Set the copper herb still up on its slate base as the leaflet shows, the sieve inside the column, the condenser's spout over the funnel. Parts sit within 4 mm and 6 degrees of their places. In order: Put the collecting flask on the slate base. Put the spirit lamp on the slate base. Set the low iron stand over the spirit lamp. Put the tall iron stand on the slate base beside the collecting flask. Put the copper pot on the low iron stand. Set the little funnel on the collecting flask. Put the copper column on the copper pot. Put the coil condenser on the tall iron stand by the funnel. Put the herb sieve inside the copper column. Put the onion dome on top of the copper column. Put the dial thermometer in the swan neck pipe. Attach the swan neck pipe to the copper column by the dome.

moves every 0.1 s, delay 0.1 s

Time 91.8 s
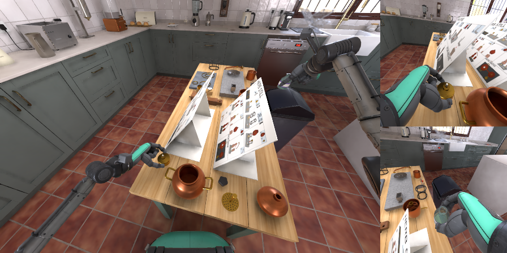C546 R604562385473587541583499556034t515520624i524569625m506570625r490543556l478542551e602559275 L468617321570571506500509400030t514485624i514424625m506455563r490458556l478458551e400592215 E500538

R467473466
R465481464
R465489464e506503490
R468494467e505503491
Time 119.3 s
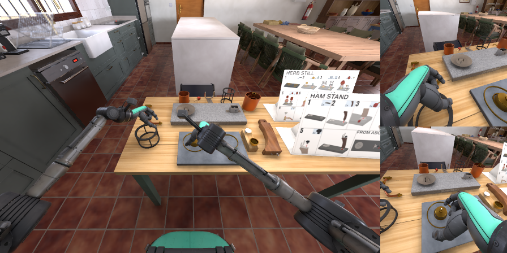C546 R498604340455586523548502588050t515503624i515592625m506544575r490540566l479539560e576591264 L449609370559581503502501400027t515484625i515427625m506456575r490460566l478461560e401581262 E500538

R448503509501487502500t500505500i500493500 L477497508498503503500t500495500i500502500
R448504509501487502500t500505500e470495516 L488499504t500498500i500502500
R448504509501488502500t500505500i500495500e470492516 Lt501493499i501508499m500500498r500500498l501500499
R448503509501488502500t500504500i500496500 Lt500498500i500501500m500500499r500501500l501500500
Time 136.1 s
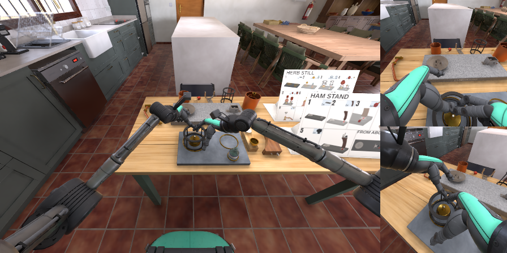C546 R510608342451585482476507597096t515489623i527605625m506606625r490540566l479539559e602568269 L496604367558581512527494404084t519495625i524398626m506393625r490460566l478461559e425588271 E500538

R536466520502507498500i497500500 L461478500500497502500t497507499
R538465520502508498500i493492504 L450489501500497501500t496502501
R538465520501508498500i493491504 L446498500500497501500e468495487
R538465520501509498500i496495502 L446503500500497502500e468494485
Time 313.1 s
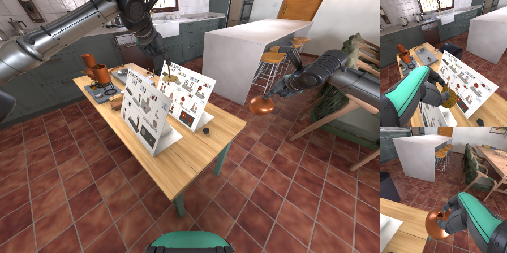C546 R577567363467587536574500567008t514531624i516562625m507545563r490543556l478542551e619542258 L475539378542588524548501412004t515467624i516441626m507455563r490457556l478458551e407526290 E500538

R503491494
Rt505524492
hold
hold
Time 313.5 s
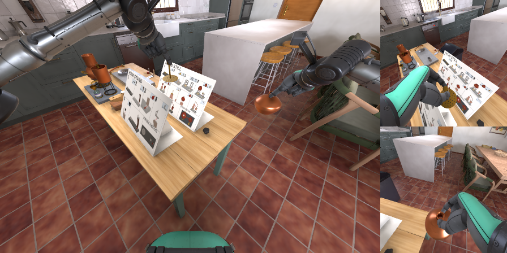C546 R579563360467587536574500567007t514531624i516562625m507545563r490543556l478542551e621540255 L475539378541588524548501413004t515467624i516441626m507455563r490457556l478458551e407526290 E500538

hold
hold
hold
hold
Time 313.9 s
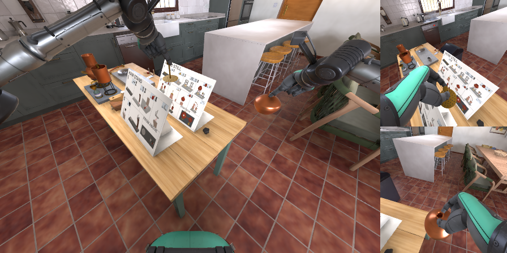C546 R579563360467587536574500567007t516532624i516562625m507545563r490543556l478542551e621540255 L475539378542588524548501413004t515467624i516441626m507455563r490457556l478458551e407526290 E500538

hold
hold
hold
hold
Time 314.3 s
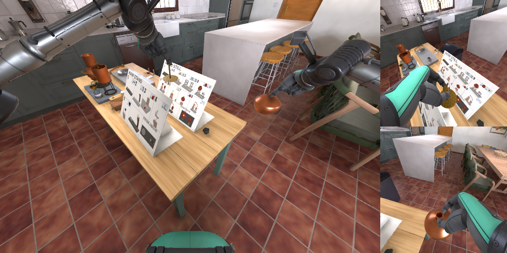C546 R579563360467587536574500567006t516532624i516562625m507545563r490543556l478542551e621540255 L475539378542588524548501413004t515467624i516441626m507455563r490457556l478458551e407526290 E500538

hold
hold
R473533523t502519493i503480492
R446568545t502517494i503482493
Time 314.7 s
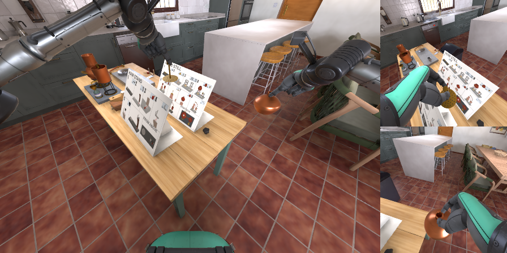C546 R579563360467587536574500567006t516532624i516562625m507545563r490543556l478542551e621540255 L475539378542588524548501413004t515467624i516441626m507455563r490457556l478458551e407526290 E500538

R434593553t502516495i503483494e452544557
R440596548t501515495i502484495e447541546 L499501502
R457577532e456532530
R476551516
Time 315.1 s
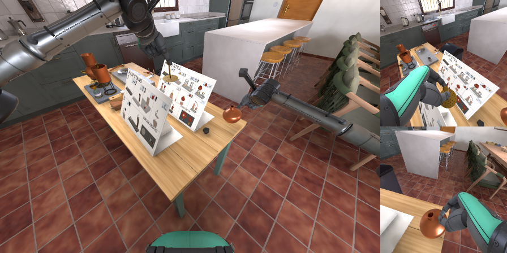C546 R556597379467588535574501567000t517541622i518552622m507545563r490543556l478542551e603556275 L475539378541588524549501413004t515467624i516441626m507455563r490457556l478458551e408526290 E500538

R491528505t499494502i499508503m499499511r500497510l501497509
R497513500t499496503i499505503
R500503500t499498503i499503503
Rt499502501i500498501
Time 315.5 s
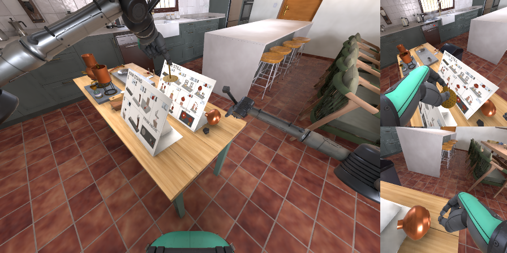C546 R549612384467587536574500567000t516538623i516557625m506543571r490540563l479539557e595563280 L475539378541588524548501413004t515467624i516441626m507455563r490457556l478458551e407526291 E500538

R500499500t500505500i501495500
Ri501495500
Rt501507498i501493498m500500499r500500499l500500499
Rt501513495i502487495m500500497r500500497l501500497
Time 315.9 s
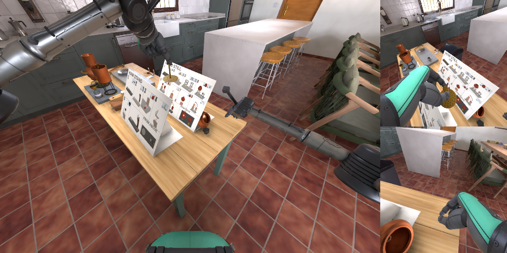C546 R549612384467587536574500567000t515540625i517554626m506544574r490540566l479539560e595563280 L475539378542588524548501413004t515467624i516441626m507455563r490457556l478458551e407526290 E500538

Rt501515495i502486494
Rt501511497i501491497
Rt500495502i499512502m500501508r500500502
Rt500464503i498543500m499518532r499502520l502499512
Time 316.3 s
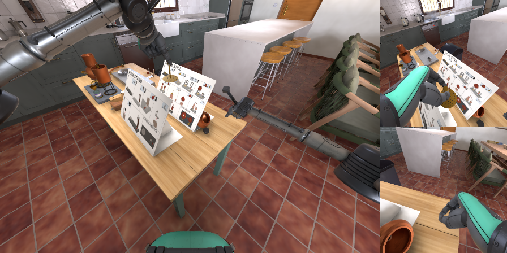C546 R549612384467587536574500567000t515542624i516552625m506544571r490540563l479539557e595563280 L475539378542588524548501413004t515467624i516441626m507455563r490457556l478458551e407526290 E500538

Rt502437493i499567489m498556543r496532548l499511537
Rt498436486i503564481m498578528r496575544l493549546
Rt499456482i503536484r498587519l489584517
Rt497476485i503513492m500532495l492575490
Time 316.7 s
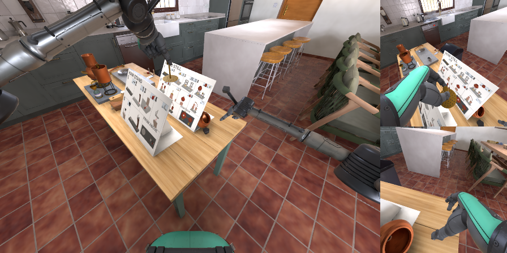C546 R549612384467587536574500567096t516488622i516615618m504592616r487568611l477549595e595563280 L475539378542588524548501413004t515467624i516441626m507455563r490457556l478458551e407526290 E500538

Rt501489491i504505495m501514494
Rm500509496r501507495
Rm500506497l500504496
R496499499501498500500t500502502i500498501m500501500r500497502l501500501
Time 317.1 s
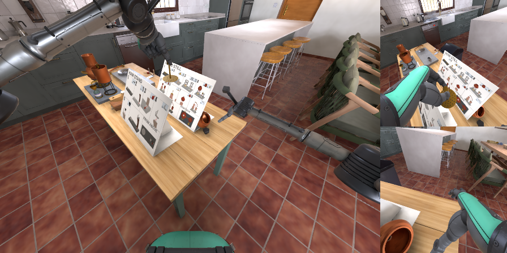C546 R549612384467587536574500567096t515464607i521629608m504628609r487630605l470623586e595563280 L475539378542588524548501413004t515467624i516441626m507455563r490457556l478458551e407526290 E500538

R488498498505493500500t500503502i500495503
R481498496508489500500t500501500i500498501r500498502l500500501
R478497496509486500500t500504504i500496504m500496504r500496504l501497504
R477496497509486501500t500509507i500494506m500491508l501495505
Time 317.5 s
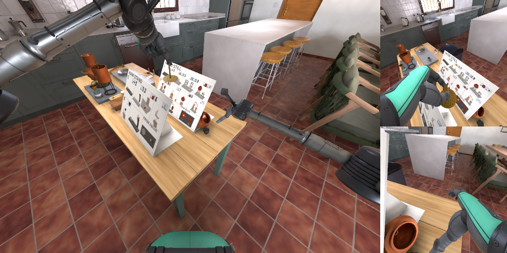C546 R545611383464585538568496573096t515466608i521626610m504629609r487627607l470622587e596564278 L475539378542588524548501413004t515467624i516441626m507455563r490457556l478458551e407526290 E500538

R476497496510486501500t500506506i500501500m501500500r500496504l501497503
R476498496510486501500t500503502i500498501m500499500r500495504l501497503
R476499498510485500500t500498499i500495504m500496503
R477502500510486500500t500504502i500487509m500489509r500492505l501493506e498503499
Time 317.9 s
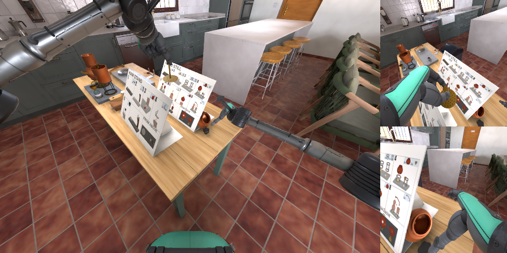C546 R534610382455579541551485585096t515473614i521625612m504626612r487623612l471618591e597566276 L475539378542588524548501413004t515467624i516441626m507455563r490457556l478458551e407526290 E500538

R479506503509486501500t500509506i500488508m500488509r500495504l500495504e495505501
R482508504508487501500t500510506m500494504r500495503l500496503e493508501
R487510505507490501500t500506504i500498501m500499500r500495503l500496503e492510500
R492508504505493501500t500498498i500497501m500499500
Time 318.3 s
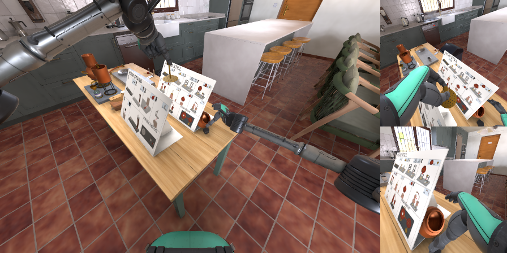C546 R525612383446574541533474591096t515479619i521612621m504614621r487616617l472612596e595568276 L475539378542588524548501413004t515467624i516441626m507455563r490457556l478458551e407526290 E500538

Ri500499500m500497502
R499500500t500501500
Rt500503501i500499501m500500499
Rt500499499i500501499m500499500
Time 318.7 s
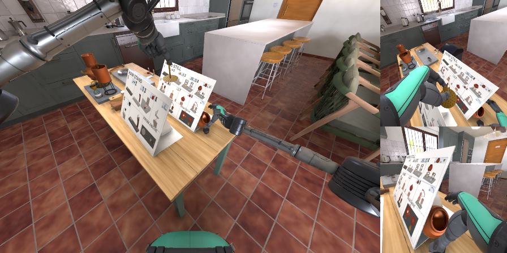C546 R522614384443572541527470591096t515479618i521610621m504612622r487612619l472609599e593570276 L475539378542588524548501413004t515467624i516441626m507455563r490457556l478458551e407526290 E500538

Rt500502501i500501500
R499502501501500500500t500503501i500498501m500498502
R495506503501501499500t500510503i500495502m500496501
R491510505t500497498i500501500m499500500
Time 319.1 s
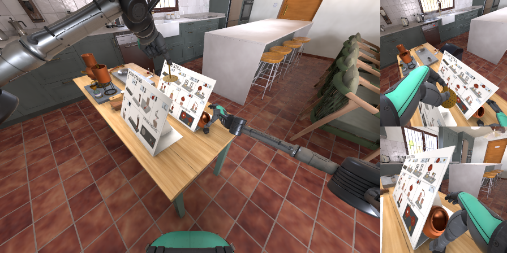C546 R522614384443571541527469591096t515482620i521610622m504611622r487612619l472609599e593570276 L475539378542588524548501413004t515467624i516441626m507455563r490457556l478458551e407526290 E500538

R489511506501501500500t500498500i500503499m500501500
R490511507501501500500
R490511507501502499500m500501500
R491511506
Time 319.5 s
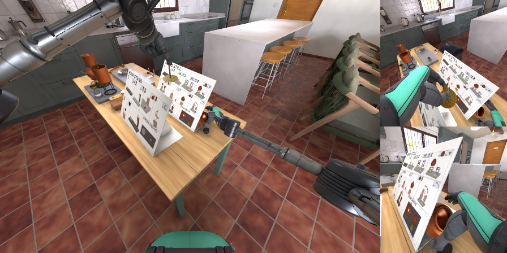C546 R518619387444571542528468591096t515482620i521611622m504611623r487612619l472609599e587574277 L475539378542588524548501413004t515467624i516441626m507455563r490457556l478458551e407526290 E500538

R492510506501501499500
R494507505
hold
hold
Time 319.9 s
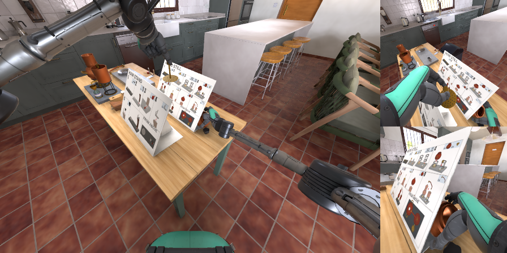C546 R515623390446572544529467590096t515483620i521611622m504611623r487612619l472609599e580577279 L475539378542588524548501413004t515467624i516441626m507455563r490457556l478458551e407526290 E500538

hold
hold
hold
R499501500
R498502500t500502501i500496502m500497501r500498501l500497503 Lt502487496
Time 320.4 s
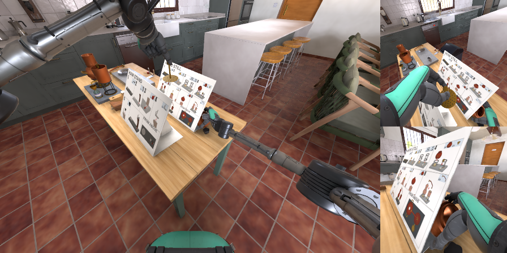C546 R515624390446572544529467590096t515483620i521611622m504611623r487612619l472609599e580577279 L475539378542588524548501413004t515467624i516441626m507455563r490457556l478458551e407526290 E500538

Rt500505503i500494503m500495503r500496503l500495504
Ri500494503
Rt500505502i500495502m500495501r500495502l500496503
Rt500505502i500499500m500494500r500493501l500497502
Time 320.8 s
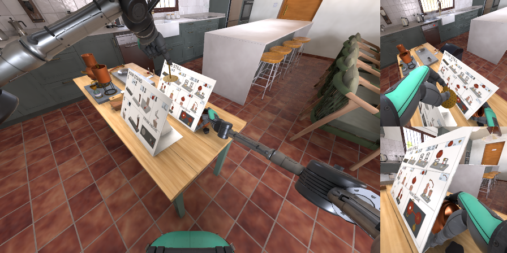C546 R514624390446572544529467590096t515486622i521607624m504607625r487608621l472604602e579578279 L475539378542588524548501413004t516467624i516441626m507455563r490457556l478458551e407526290 E500538

Rt500501500
Rm500495500r500496500
R500500500t500501500m500495500r500496500l500497502
Rm500495500r500496500
Rm500495500r500496500l500497502
